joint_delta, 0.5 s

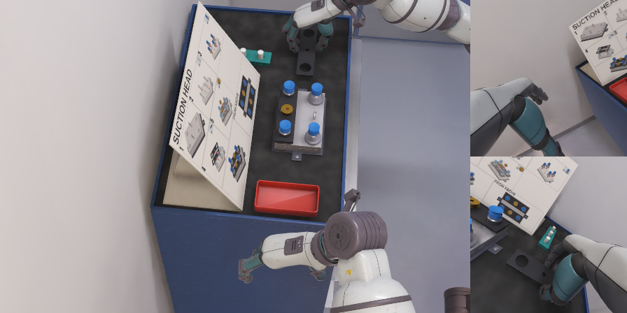R joints 44 77 22 106 74 -84 13, 646 -617 991, 3 -1 -100, 100 -5 3, 40, tips 21 28 153, 34 88 155, 9 89 154. L joints 146 46 -74 116 80 -97 67, 683 124 1140, 0 0 -100, -100 0 0, 119, tips 22 14 152, 30 -130 154, 6 -130 154. Torso joints 268. Base. Camera 709 729 2489, 6 -54 -84, -100 -8 -2

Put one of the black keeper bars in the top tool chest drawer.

R500500500500500500500502t500499500i500501500m500501500 B500500500
